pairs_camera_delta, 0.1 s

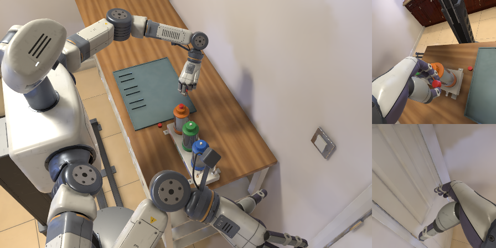R 179 179 616, 81 2 58, 43 66 -62, 96, tips 15 -12 123, 21 106 124, 4 106 125, -13 107 122, -28 104 102. L -2 -147 1403, -1 59 81, 38 -75 55, 13, tips 14 -34 124, 24 -62 125, 6 -61 125, -10 -42 56, -22 -41 51. Base. Camera 1269, 1 -59 -81

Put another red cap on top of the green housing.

R: position x=+1 y=+1 z=+0 rotation rx=+0.0 ry=-0.1 rz=+0.0 | L: position x=+34 y=+39 z=-32 rotation rx=+0.0 ry=+1.8 rz=+2.4 grip=-12 thumb thumb_x=+0 thumb_y=-9 thumb_z=-2 index index_x=-1 index_y=+5 index_z=-1 middle middle_x=+0 middle_y=+4 middle_z=-2 ring ring_x=+0 ring_y=+0 ring_z=+0 little little_x=+0 little_y=-1 little_z=+0
